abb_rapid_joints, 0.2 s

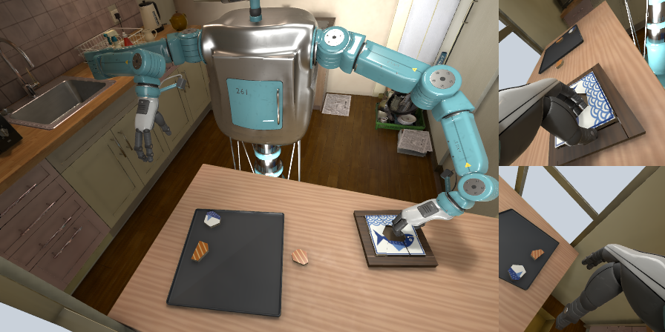R joints 94 59 -77 134 64 -89 73, 421 -211 293, 0 0 -100, 100 0 0, 96, tips 15 -12 123, 21 106 124, 4 106 125. L joints 60 73 -86 57 -44 66 80, 379 528 36, -8 2 -100, -42 91 5, 38, tips 15 -17 124, 21 -72 125, 4 -69 125. Torso joints 408. Base. Camera 884 254 765, -65 -26 -71, -28 95 -10
T_ROB_R: MoveAbsJ [94.4,58.8,-77.2,133.6,64.2,-89.1,72.8], vmax, fine, tool0;
T_ROB_R: g_MoveTo 96.0;
T_ROB_R: Set_thumb [15.0,-12.0,123.1];
T_ROB_R: Set_index [21.2,105.6,124.3];
T_ROB_R: Set_middle [4.1,106.3,125.3];
T_ROB_L: MoveAbsJ [60.1,73.0,-86.1,57.0,-44.2,65.7,80.2], vmax, fine, tool0;
T_ROB_L: g_MoveTo 37.7;
T_ROB_L: Set_thumb [15.0,-17.4,124.3];
T_ROB_L: Set_index [21.1,-71.7,125.2];
T_ROB_L: Set_middle [4.2,-68.7,125.4];
Set_torso [407.7];
Set_base [0.0,0.0,0.0];

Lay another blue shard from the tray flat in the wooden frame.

T_ROB_L: MoveAbsJ [60.1,73.0,-86.1,57.1,-44.3,65.7,80.3], vmax, fine, tool0;
T_ROB_L: g_MoveTo 38.7;
T_ROB_L: Set_thumb [15.0,-16.4,124.3];
T_ROB_L: Set_index [21.1,-72.7,125.2];
T_ROB_L: Set_middle [4.2,-69.7,125.4];
Set_base [0.0,-0.1,0.0];
